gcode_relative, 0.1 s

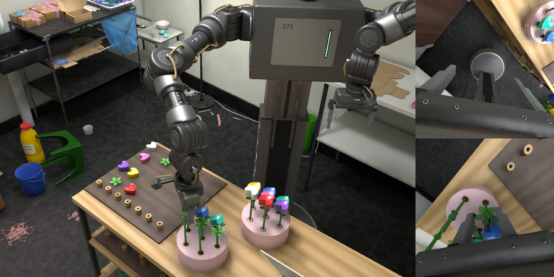R 612 -350 142, 0 0 -100, -92 -40 0, 42. L 365 131 320, 0 0 -100, 0 -100 0, 110. Camera 1430 -232 1043, -80 -6 -60, -7 100 0

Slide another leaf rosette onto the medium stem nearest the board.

T1 G91 G1 X0.0 Y0.0 Z0.0 A0.0 B0.0 C0.0 S57.2
